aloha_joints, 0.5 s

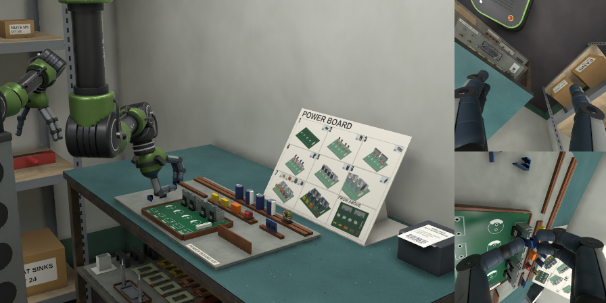R joints -34 -8 98 -13 -96 33, 451 -86 84, 67 -17 -72, 74 16 65, 16, tips 0 -17 129, 12 17 131, -12 16 131. L joints 25 -13 120 -41 -100 -105, 324 412 175, 0 0 -100, -35 94 0, 126, tips 0 75 145, 12 -74 147, -12 -74 147. Torso joints 786. Base. Camera -685 -1256 654, 73 63 -28, 65 -76 0
[0.436, -0.218, 2.089, -0.708, -1.745, -1.827, 1.00, 0.000, 0.075, 0.145, 0.012, -0.074, 0.147, -0.012, -0.074, 0.147, -0.594, -0.136, 1.702, -0.219, -1.669, 0.574, 0.13, 0.000, -0.017, 0.129, 0.012, 0.017, 0.131, -0.012, 0.016, 0.131, 0.786, 0.000, 0.000, 0.000]

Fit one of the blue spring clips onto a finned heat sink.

[0.435, -0.218, 2.088, -0.709, -1.745, -1.826, 1.00, 0.000, 0.075, 0.145, 0.012, -0.074, 0.147, -0.012, -0.074, 0.147, -0.501, -0.207, 1.715, -0.113, -1.394, 0.769, 0.01, 0.000, -0.014, 0.128, 0.012, 0.015, 0.129, -0.012, 0.015, 0.131, 0.786, 0.000, 0.000, 0.000]
